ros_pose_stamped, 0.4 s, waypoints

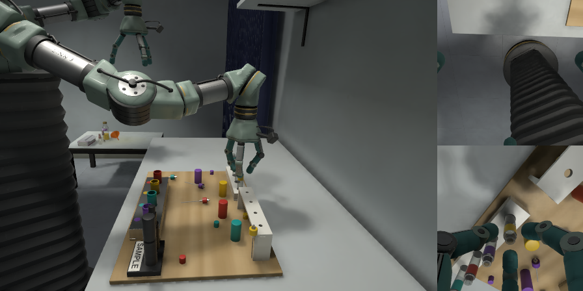R 546 -522 95, 0 0 -100, -93 37 0, 30, tips 0 -23 146, 20 11 147, -20 11 147. L 452 -25 361, 0 0 -100, 0 -100 0, 142, tips 0 82 147, 71 -41 147, -71 -41 147. Base. Camera 76 -1011 400, 58 74 -33, 79 -61 4
right_pose: {position: {x: 0.5460, y: -0.5223, z: 0.0955}, orientation: {x: 0.559, y: -0.829, z: 0.000, w: 0.001}}
right_gripper: {position: 0.0297}
right_thumb: {thumb_x: 0.0000, thumb_y: -0.0231, thumb_z: 0.1464}
right_index: {index_x: 0.0200, index_y: 0.0111, index_z: 0.1466}
right_middle: {middle_x: -0.0195, middle_y: 0.0114, middle_z: 0.1465}
left_pose: {position: {x: 0.4519, y: -0.0250, z: 0.3605}, orientation: {x: -1.000, y: -0.001, z: 0.001, w: 0.001}}
left_gripper: {position: 0.1421}
left_thumb: {thumb_x: 0.0000, thumb_y: 0.0820, thumb_z: 0.1466}
left_index: {index_x: 0.0711, index_y: -0.0411, index_z: 0.1465}
left_middle: {middle_x: -0.0711, middle_y: -0.0410, middle_z: 0.1465}
base: {forward: 0.0000, left: 0.0000, turn_left: 0.000}

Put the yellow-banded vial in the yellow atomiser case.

right_pose: {position: {x: 0.5456, y: -0.5215, z: 0.0819}, orientation: {x: 0.560, y: -0.829, z: 0.000, w: 0.004}}
right_gripper: {position: 0.0296}
right_thumb: {thumb_x: 0.0000, thumb_y: -0.0225, thumb_z: 0.1464}
right_index: {index_x: 0.0193, index_y: 0.0114, index_z: 0.1465}
right_middle: {middle_x: -0.0190, middle_y: 0.0116, middle_z: 0.1465}
left_pose: {position: {x: 0.4520, y: -0.0250, z: 0.3605}, orientation: {x: -1.000, y: -0.001, z: 0.001, w: 0.000}}
base: {forward: 0.0000, left: -0.0001, turn_left: 0.000}
